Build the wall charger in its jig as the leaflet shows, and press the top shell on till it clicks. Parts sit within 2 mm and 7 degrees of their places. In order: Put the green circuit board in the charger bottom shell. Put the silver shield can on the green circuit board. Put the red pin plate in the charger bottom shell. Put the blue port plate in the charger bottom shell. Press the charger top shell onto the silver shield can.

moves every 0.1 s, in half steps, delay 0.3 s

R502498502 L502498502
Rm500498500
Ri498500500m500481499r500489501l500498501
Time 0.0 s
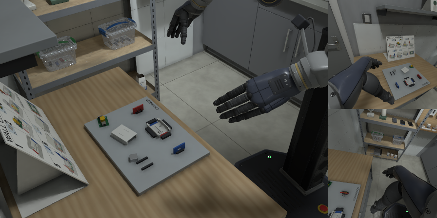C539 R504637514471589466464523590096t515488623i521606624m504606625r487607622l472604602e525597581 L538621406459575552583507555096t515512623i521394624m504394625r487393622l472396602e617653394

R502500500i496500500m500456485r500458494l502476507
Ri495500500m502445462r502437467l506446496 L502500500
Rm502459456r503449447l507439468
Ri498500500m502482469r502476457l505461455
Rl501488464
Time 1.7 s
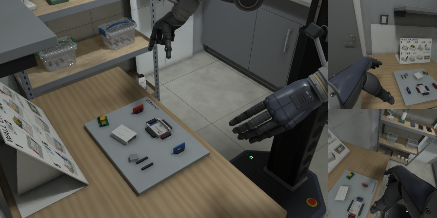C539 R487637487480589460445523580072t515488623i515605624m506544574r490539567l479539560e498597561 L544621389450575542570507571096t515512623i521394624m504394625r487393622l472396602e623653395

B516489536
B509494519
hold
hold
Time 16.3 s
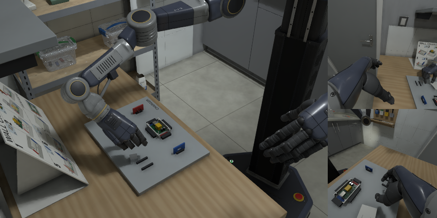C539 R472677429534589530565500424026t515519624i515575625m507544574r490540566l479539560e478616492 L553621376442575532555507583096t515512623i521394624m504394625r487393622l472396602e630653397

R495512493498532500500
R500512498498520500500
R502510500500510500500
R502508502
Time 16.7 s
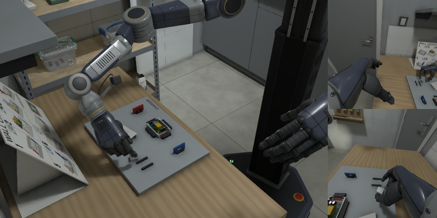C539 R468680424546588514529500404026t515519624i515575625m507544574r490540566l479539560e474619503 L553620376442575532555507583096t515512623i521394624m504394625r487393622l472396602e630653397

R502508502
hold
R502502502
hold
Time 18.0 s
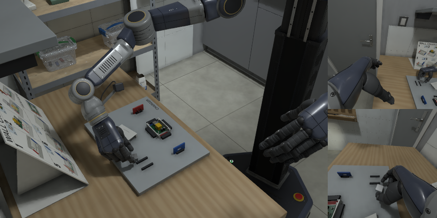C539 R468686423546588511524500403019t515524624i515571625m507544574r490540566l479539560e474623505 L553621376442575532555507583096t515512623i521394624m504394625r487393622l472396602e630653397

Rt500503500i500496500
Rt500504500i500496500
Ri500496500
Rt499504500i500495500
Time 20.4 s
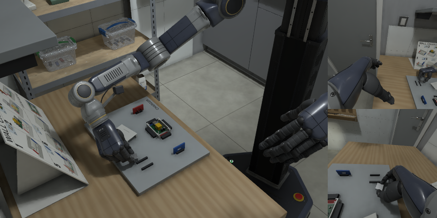C539 R468688423546588511524500403008t515531624i515563625m507544565r490542558l478541553e485645500 L553621376442575532555507583096t515512623i521394624m504394625r487393622l472396602e630653397

R527462552500548500500i501494498
R535472561500552500500t501507498i501492498r500501499
R540480568500556498500t501509498i502490497m500501499r500501498l500501499
R546488577500562498500t501511497i502489497
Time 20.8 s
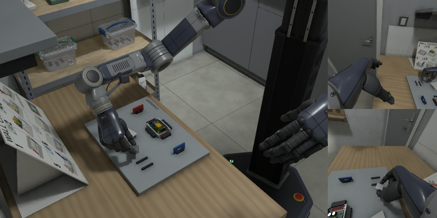C539 R470680427547588503506500400008t515531624i515563626m507544565r490542558l478541553e487654510 L553621376442575532555507583096t515512623i521394624m504394625r487393622l472396602e630653397

R549496583500568498500t501512496i502488496m500501499l500501499
R551504582500570500500t501513496i502487496
R545510571502562500500m500500499
R533514551502550498500
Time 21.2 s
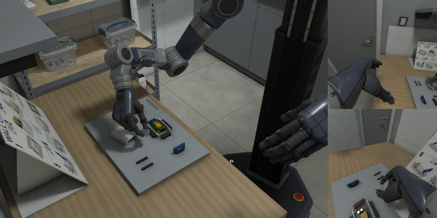C539 R477676441544588482463500407008t516531624i516562625m507545564r490543557l478542552e505671527 L553620376442575532555507583096t515512623i521394624m504394625r487393622l472396602e630653397

R520516531502534498500
R511516514502520500500
R505514505502510500500t501510497i501490497r500501499
R503512504t500506498i500494498
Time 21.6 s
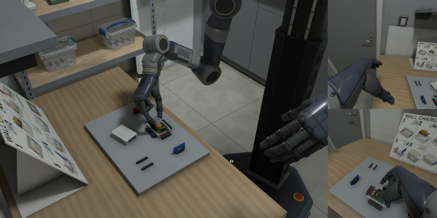C539 R486677455531587462424499435008t516531624i516562625m507545563r490543556l478542551e536682529 L553620376442575532555507583096t515512623i521394624m504394625r487393622l472396602e630653397

R500510502t500504499i500495499r500501500
R500506502m499500501r500499501l501499501
R502504502m499499502
Rr500499501
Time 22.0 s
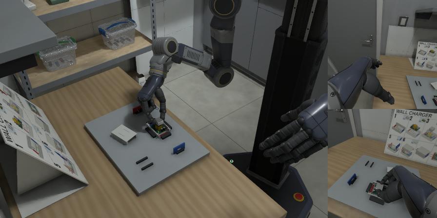C539 R487680457528587460418500443008t516531624i515562625m507545563r490543556l478542551e546683527 L553621376442575532555507583096t515512623i521394624m504394625r487393622l472396602e630653397

Rt501507499i501494498
hold
hold
hold
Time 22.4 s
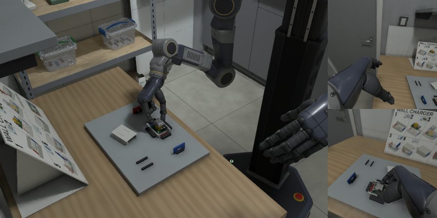C539 R487681457528587460418500443008t516530624i515563626m506544564r490542557l478541552e547683526 L553621376442575532555507583096t515512623i521394624m504394625r487393622l472396602e630653397

R498500500500502502500
R498502500
R500504500
R500504502
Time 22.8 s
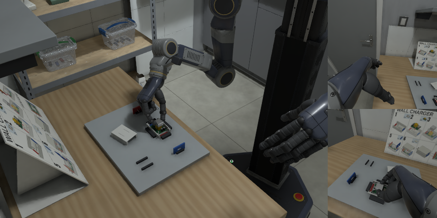C539 R487681457528587460418500443008t516531624i515563625m506544565r490542557l478541552e546683526 L553621376442575532555507583096t515512623i521394624m504394625r487393622l472396602e630653397

R500504502
R500506502
R500506502
R500506502
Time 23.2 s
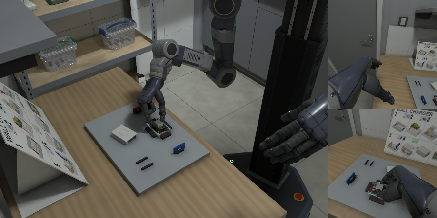C539 R487682457527588460418500443008t516531624i515563625m506544565r490542557l478541552e547683526 L553621376442575532555507583096t515512623i521394624m504394625r487393622l472396602e630653397

R500506502
R500506502
R500508502
R500506502
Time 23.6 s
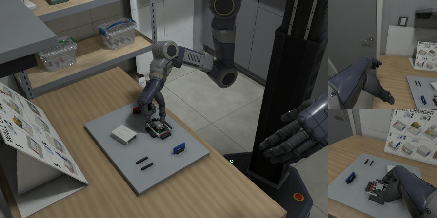C539 R487684457527588460418500443008t516531624i515563625m506544565r490542557l478541552e549683526 L553621376442575532555507583096t515512623i521394624m504394625r487393622l472396602e630653397

hold
hold
Rt500503499i501497499
Rt500501500i500499500
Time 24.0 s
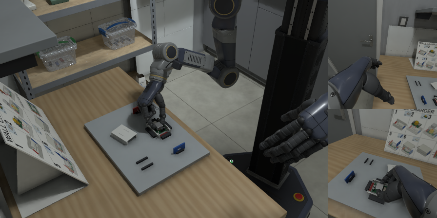C539 R486685457527588460418500443008t516531624i515563625m506544565r490542557l478541552e550683525 L553620376442575532555507583096t515512623i521394624m504394625r487393622l472396602e630653397

R502498502t500499500i500501500
R502494502t500497500i500503500
R500484502t500497500i500503500
R500476502
R500482502t500498500m500500502r500500502l500499502
R502492502t499499500m500500504r500500504
Rr500499503l500499505
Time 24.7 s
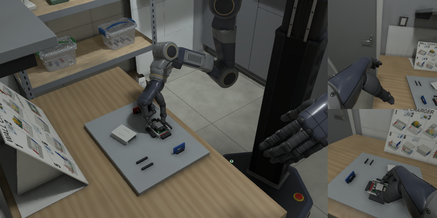C539 R487684457527588460417500444012t516528624i516566625m506544565r490542557l478541552e549683526 L553621376442575532555507583096t515512623i521394624m504394625r487393622l472396602e630653397

Rr500500502
R498498502t500496500i500504500m500500502r500500502l501499504
R495488507t500488500i499512500m500500502r500500502
R491478516t500482500i499518500m500500502r500500502
